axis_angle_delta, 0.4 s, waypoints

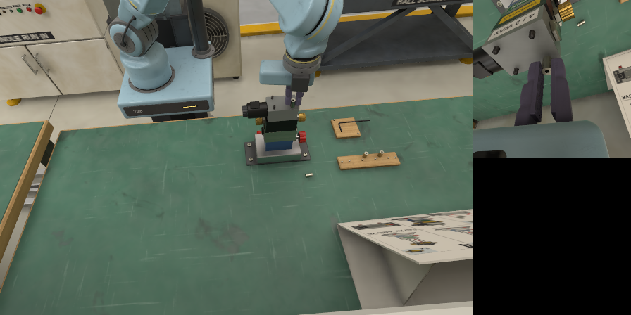R 441 420 220, 1 1 -100, 19 98 1, 9. Base. Camera 873 287 654, -56 -1 -83, 6 100 -5

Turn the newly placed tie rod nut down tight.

position: 0.3 -0.2 -0.2; rotation: 0.01 0.02 -1.00 55.0; gripper: 0.0
base: 0.0 0.0 0.0
